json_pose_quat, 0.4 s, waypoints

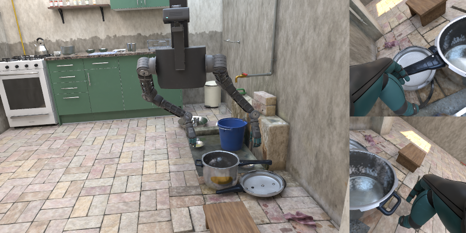R -61 63 301, -5 3 -100, 97 24 -4, 23, tips 15 20 125, 15 73 126, 6 44 74, -10 40 66. L -128 521 282, -25 -11 -96, -94 -23 27, 57, tips 15 -11 124, 21 -83 125, 4 -83 125, -12 -84 122. Base. Camera 1763 158 1164, -94 -12 -32, -11 99 -6
{"right": {"position": [-0.061, 0.063, 0.301], "rotation": [0.029, -0.617, -0.786, 0.001], "gripper": 0.023, "thumb": [0.015, 0.020, 0.125], "index": [0.015, 0.073, 0.126], "middle": [0.006, 0.044, 0.074], "ring": [-0.010, 0.040, 0.066]}, "left": {"position": [-0.128, 0.521, 0.282], "rotation": [0.119, 0.783, -0.607, -0.064], "gripper": 0.057, "thumb": [0.015, -0.011, 0.124], "index": [0.021, -0.083, 0.125], "middle": [0.004, -0.083, 0.125], "ring": [-0.012, -0.084, 0.122]}, "base": [0.000, 0.000, 0.000]}

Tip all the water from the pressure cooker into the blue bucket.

{"right": {"position": [-0.060, 0.062, 0.301], "rotation": [0.028, -0.617, -0.786, 0.001], "thumb": [0.016, 0.020, 0.124], "ring": [-0.010, 0.040, 0.067]}, "left": {"gripper": 0.058, "middle": [0.004, -0.084, 0.125]}, "base": [-0.004, 0.024, -0.170]}
